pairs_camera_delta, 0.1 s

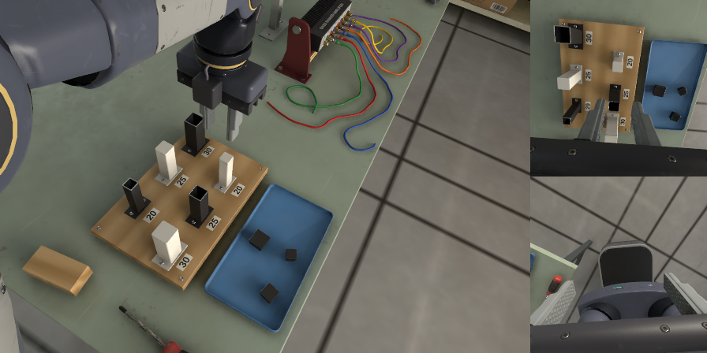R 118 323 119, -12 57 81, 8 82 -57, 110. L -68 -77 547, -12 57 82, 87 45 -19, 32. Camera 626, 12 -57 -81

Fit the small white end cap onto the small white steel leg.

R: position x=+0 y=+0 z=+0 rotation rx=+0.1 ry=+0.0 rz=+0.0 | L: position x=-1 y=+0 z=-13 rotation rx=-0.3 ry=+0.0 rz=+0.0
